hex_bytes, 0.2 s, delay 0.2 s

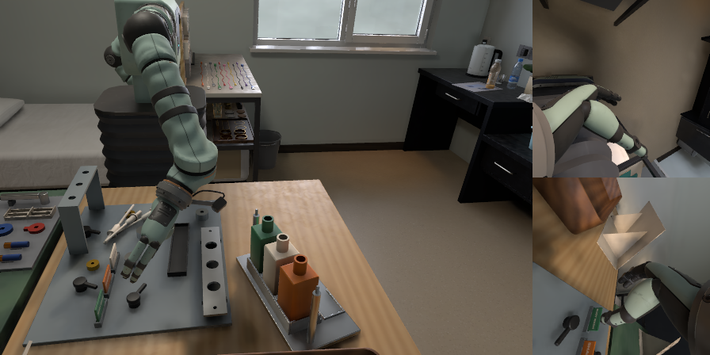R -195 455 512, -43 90 -9, -16 -18 -97, 59, tips 12 3 104, 18 75 106, 4 75 105. L -250 657 1602, 90 10 -43, -3 -96 -27, 81, tips 13 10 103, 18 -89 104, 3 -90 105. Base. Camera 1469, 2 47 88, 100 -4 0

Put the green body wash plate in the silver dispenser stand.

6F37CF90681C765697447800800800800800800800800800800800800800800800000800800800800800800800800800800800800
